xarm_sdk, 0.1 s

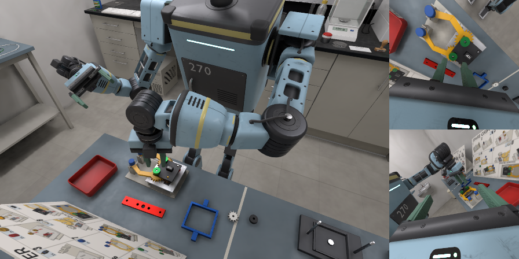R 401 -288 231, 25 97 -7, 88 -26 -40, 110. L 480 -3 116, 0 -1 -100, -48 88 -1, 34. Base. Camera 750 276 618, -63 -34 -70, -48 88 1
right.set_servo_cartesian([400.6, -288.0, 231.2, -99.9, -66.1, -5.5])
right.set_gripper_position(850)
left.set_servo_cartesian([479.5, -3.4, 115.6, -179.3, -0.4, -151.2])
left.set_gripper_position(263)
base.move(0.0, 0.0, 0.0)

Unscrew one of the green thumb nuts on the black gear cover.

right.set_servo_cartesian([400.8, -288.1, 230.8, -99.8, -66.0, -5.5])
left.set_servo_cartesian([479.4, -7.9, 88.6, -179.4, -0.4, -151.2])
left.set_gripper_position(256)
base.move(-0.2, 0.2, 0.0)
